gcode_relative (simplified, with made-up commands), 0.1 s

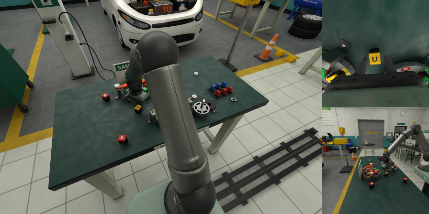R 559 17 41, 0 0 -100, 79 61 0, 48. Camera 4 119 671, 60 -26 -76, -40 -91 0

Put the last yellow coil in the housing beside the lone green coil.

G91 G1 X-0.7 Y-0.4 Z0.3 A0.0 B0.0 C0.0 S8.3
